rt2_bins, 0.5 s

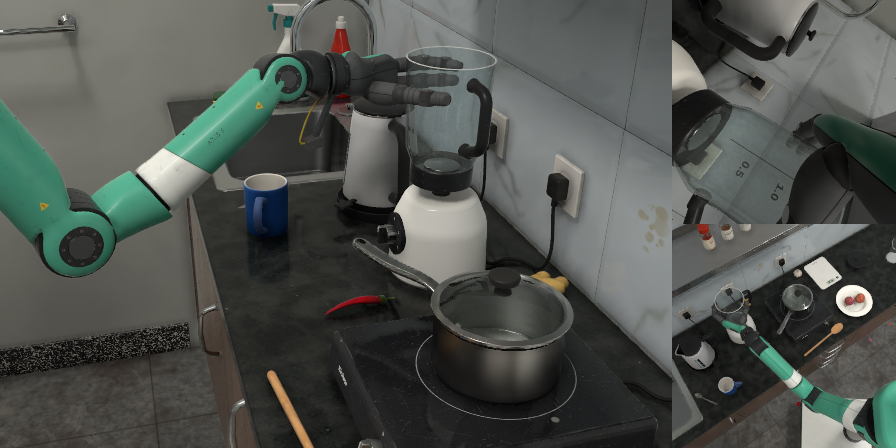R 652 -520 1175, 13 -99 -2, 99 13 -4, 119, tips 23 -12 151, 31 135 149, 7 135 152. Camera -536 -805 1544, 83 33 -45, 37 -93 0

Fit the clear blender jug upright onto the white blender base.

0 129 127 124 128 128 128 16 128 128 128 128 128 128 128 128 128
